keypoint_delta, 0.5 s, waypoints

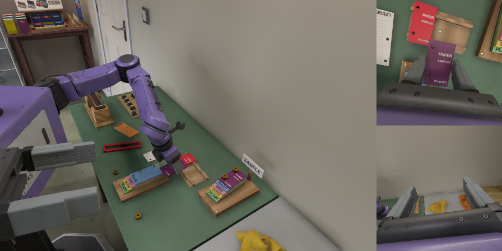R -112 219 198, 94 7 35, 35 -20 -91, 94. L -26 630 625, 27 94 19, 59 -1 -81, 53. Base. Camera 708, 2 59 81, 100 -4 0

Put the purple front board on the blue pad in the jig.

R500500500 L409499492494501498507499495 B500500501
